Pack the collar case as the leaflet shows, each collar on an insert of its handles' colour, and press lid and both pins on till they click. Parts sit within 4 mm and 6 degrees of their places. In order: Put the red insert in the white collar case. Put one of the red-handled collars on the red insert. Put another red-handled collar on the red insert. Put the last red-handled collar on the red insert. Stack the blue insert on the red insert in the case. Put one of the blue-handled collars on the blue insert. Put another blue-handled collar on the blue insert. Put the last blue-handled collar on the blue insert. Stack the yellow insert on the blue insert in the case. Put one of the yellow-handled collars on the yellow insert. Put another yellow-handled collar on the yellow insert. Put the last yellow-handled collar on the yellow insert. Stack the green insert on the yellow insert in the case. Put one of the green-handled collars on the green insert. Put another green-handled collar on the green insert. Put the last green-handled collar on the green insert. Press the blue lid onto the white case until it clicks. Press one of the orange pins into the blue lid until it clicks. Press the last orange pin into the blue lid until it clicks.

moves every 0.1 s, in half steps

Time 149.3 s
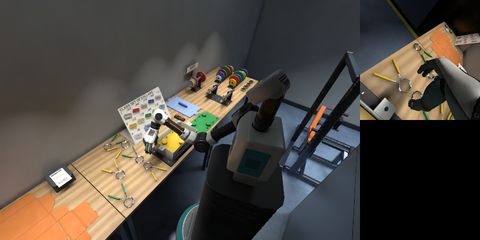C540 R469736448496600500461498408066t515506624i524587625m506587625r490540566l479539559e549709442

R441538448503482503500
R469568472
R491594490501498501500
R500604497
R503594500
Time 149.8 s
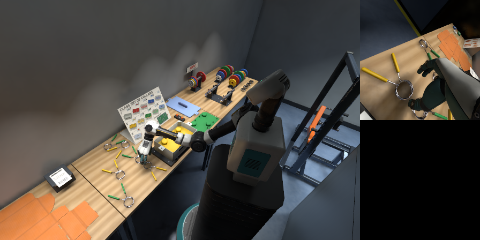C540 R463754442495600500468499405066t515506624i524587625m506587625r490540566l479539559e543704438

R503574500
R503542500
R503516500
hold
R501498499
hold
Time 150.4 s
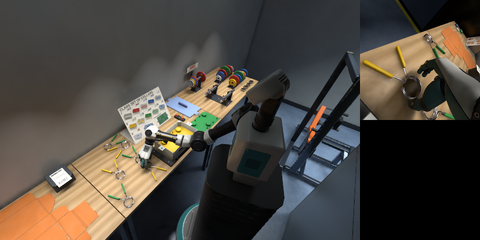C540 R463765443495600500467499406066t515506624i524587625m506587625r490540566l479539559e543704439

hold
R501502499
R503510497
R503518497
R503524497
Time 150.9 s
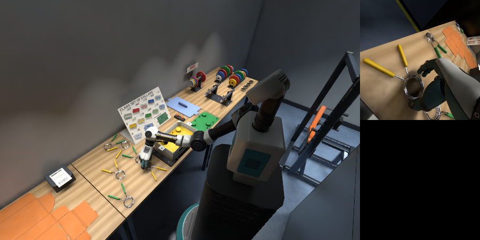C540 R463768442495600500467499406066t515506624i524587625m506587625r490540566l479539559e543704439

R501522499
R501516499
hold
hold
hold
Rt500512500i499488500m500488500
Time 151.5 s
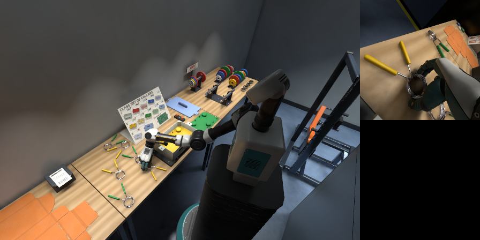C540 R463771443495600500467499406066t515506624i524587625m506587625r490540566l479539559e542703440

hold
Rt500512500i500488500m500488500
Rt501506499i500499499m500500499
Rt501518498i499495499m500495498r500500497l500500498
Rt502530494i498489498m500490496
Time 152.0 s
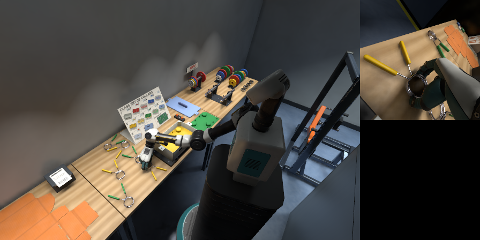C540 R463771443495600500467499406055t515510625i524581625m506580626r490540566l479539559e542703440

Rt502531494i498486498m500487496r500500497l501500497
Rt502531493i499483498m500484496r500500497
Rl501501498
Rr500500497l500500498
Rr500500497l500500498
hold
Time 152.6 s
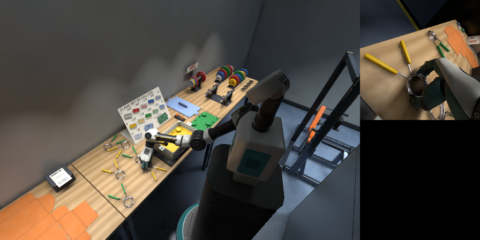C540 R463771443495600500467499406052t515513624i524581625m506580625r491540560l479539554e542703440

Rr499500497l500501498
hold
hold
Rt503531493r500501499l500501499
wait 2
R503484497r500501499l500501499
R503470497
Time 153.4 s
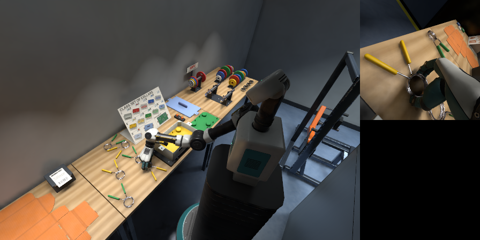C540 R463771443495600500467499406052t515513624i524581625m506580625r490541557l478541551e542704440

R502442496
R500416497i498483497r500502499
R500388497
R504378499
R509382510500500500500
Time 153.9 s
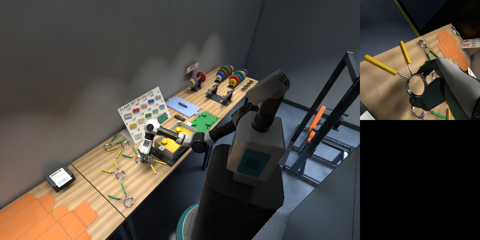C540 R464749443494600501467499406052t515513624i524580625m506580625r490543556l478542551e544705438

R520398528
R541436560
R560470586
R572492605
R573496606
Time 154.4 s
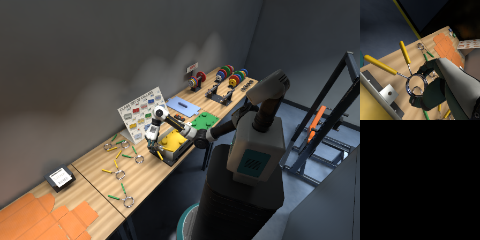C540 R473735456494600501467499406052t515513624i524580625m506580625r490543556l478542551e550709450

R573498606
R573498606
R573496606
R573496606
R572498605
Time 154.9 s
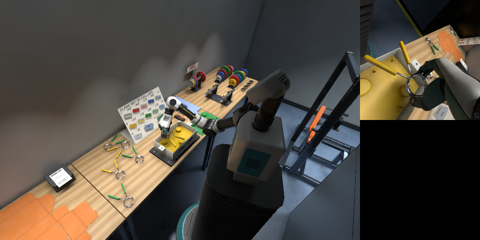C540 R492735485494600501467499406052t515513624i524580625m506580625r490543556l478542551e568708476

R573498606
R572496605
R571496601
R559496582
R542496557
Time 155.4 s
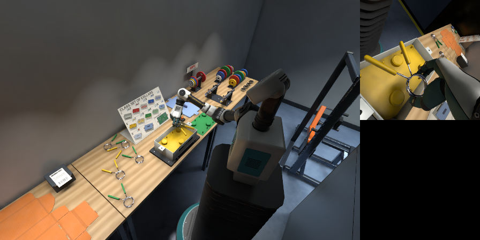C540 R511736514494600500467498406052t515513624i524580625m506580625r490543556l478542551e583698494

R520494528
R508494509
hold
hold
R500510497
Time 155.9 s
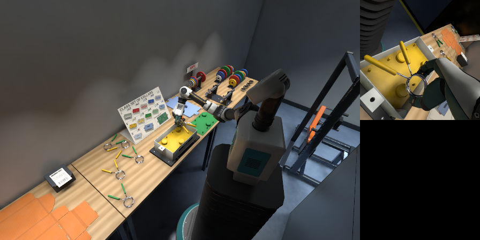C540 R514735518494600500467499406052t515513624i524580625m506580625r490543556l478542551e585696496

R499526499500498500500
R499550499
R500564497
R502566496
R500554497
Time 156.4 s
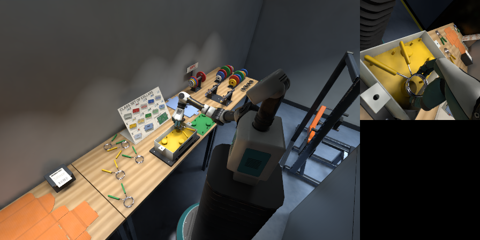C540 R513747518494600500468498405052t515513624i524580625m506580625r490543556l478542551e581700492

R500538497
R500530497
R503520497
R503512497
R501504499
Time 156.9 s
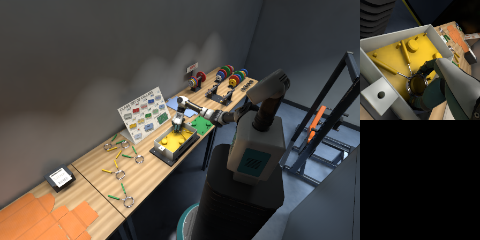C540 R513757518494600500468498405052t515513624i524580625m506580625r490543556l478542551e579702489

hold
hold
R502498496t502524496i498487499m500489498
Rt500508500i499496500m500496500
Rt500499500i500501500m500501500
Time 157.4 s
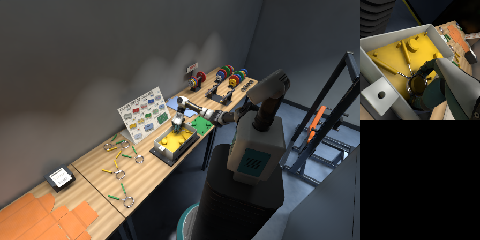C540 R513757518494600501468499405054t515511625i524581625m506580625r490543556l478542551e579702489

Rt500497500i500503500m500503500
R502498496t500496500i500505500m500505500
R502496496t500494500i500507500m500507500r500498504l500498504
R503486497i500504500l500499503
R503472497i500501500m500501500r500498507l501498506
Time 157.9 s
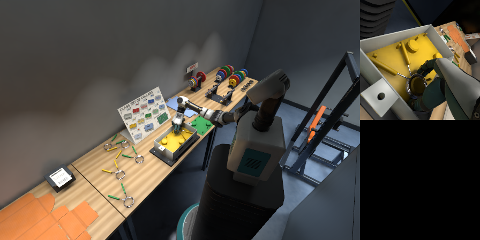C540 R513756518494600500468499405068t515505624i524588625m506588625r490541559l478541554e579702489

R503446497t500501500r500500504l500500503
R499422496500502500500t500506500i499494500m500494500r500499506l501499505
R489408491499508499500t500512500i500488500m500488500
R475412482499518499500t500512500i500488500m500488500
R449438465499536499500t500511500i500488500m500488500
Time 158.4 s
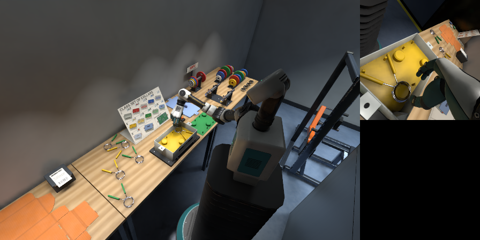C540 R510737516495600501459499409044t515516625i524576625m506575625r490540566l479539559e583699494

R424470450499552499500t500510500i500488500m500488500
R409490440497562500500t500509500i500495500m500495500
R405496438497564500500t500508500i500494500m500495500
R405498438497566500500t500505499i499495499m500496499r500500499
R405498438500566500500t500503500i500497500m500497500r499500500
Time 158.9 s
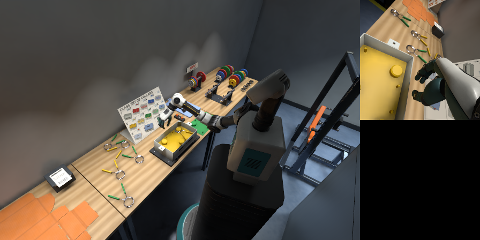C540 R489736503497600500421498439023t515527624i524565625m506566625r490540566l479539559e574707481

R405496438500566500500t501509498i499496499m500495499r500500499l500500499
R405496438499566501500t500499500i500501500m500501500r500500501l500499500
R405498438499568501500t500499500m500501500l500500501
R410500441500564500500l500500501
R427498450501552501500
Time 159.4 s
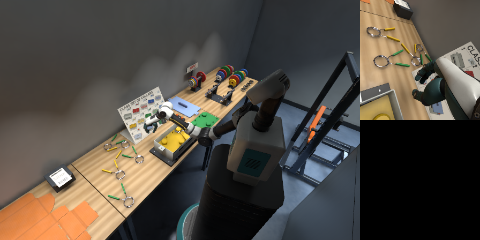C540 R465736488497600499400497493020t515529624i523565625m506564625r490540567l479539560e556711455

R449496465501536501500r500500499
R475498482501520501500
hold
R500498497
hold
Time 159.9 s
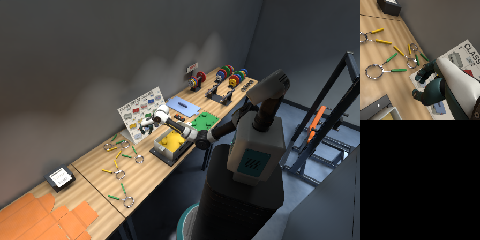C540 R458736483496600500401496510020t515529624i523565625m506564625r490540566l479539560e551710447

hold
hold
hold
B504505498
B511513495
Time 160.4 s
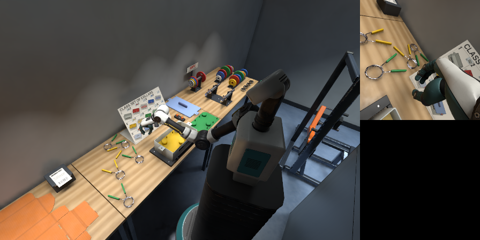C540 R457735483496600500401496510020t515529624i523565625m506564625r490540566l479539560e550710447

B518522491
B525530488
B531537485
B536543482
B539547480
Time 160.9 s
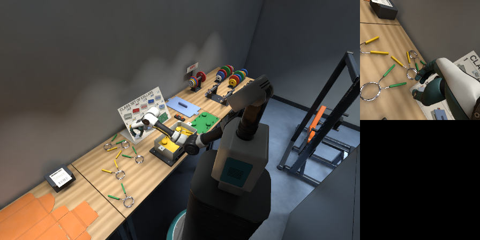C540 R441735476496600501401496516020t515529624i523565625m506564625r490540566l479539560e534710436

B541550479
B542550479
B541549479
B539545480
B535541482
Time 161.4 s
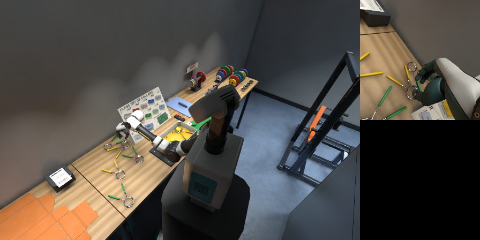C540 R418736470497600501403496523020t515529624i523565625m506564625r490540566l479539560e508710423

B530536485
R506494499500500500500 B524529488
B517521491
B510512495
R507496501
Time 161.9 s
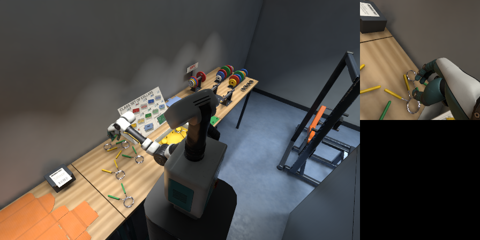C540 R408735467497600501404497527020t515529624i523565625m506564625r490540566l479539560e495710417

hold
hold
hold
hold
hold
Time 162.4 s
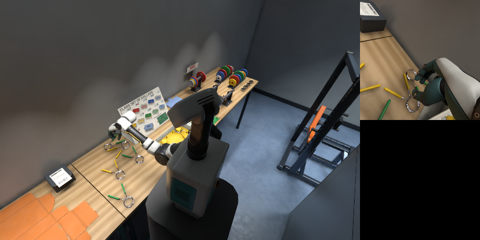C540 R409736468497600501404497527020t515529624i523565625m506564625r490540566l479539560e494710417

hold
hold
hold
R504516498
R505538496500502500500
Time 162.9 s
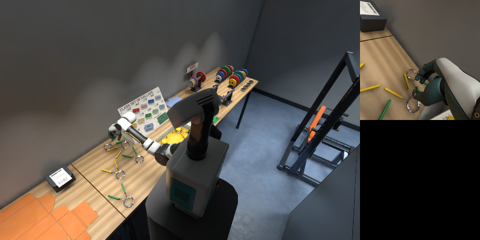C540 R409738468497600501404497527020t515529624i523565625m506564625r490540566l479539560e495710416

R508568496
R510588497500504500500
R508596499
R504590498
R501566498502500501500
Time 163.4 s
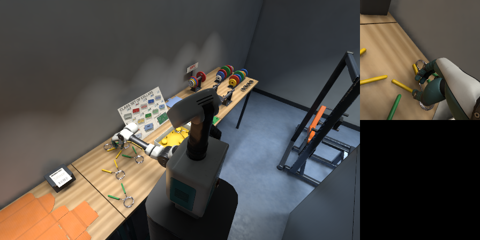C540 R410760468497600500404497529020t515529624i523565625m506564625r490540566l479539560e499713415

R502546497
R501520498
hold
R500498497
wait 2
R500502497
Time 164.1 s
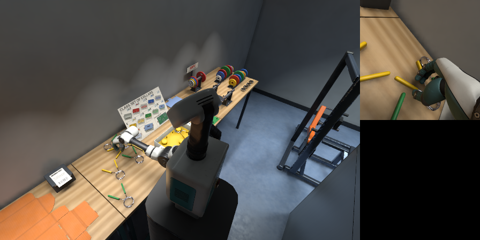C540 R410765468497600501404497529020t515529624i523565625m506564625r490540566l479539560e499713415

R500508497
R500518497500498500500
R500524497
R501522496
R500514497502500501500
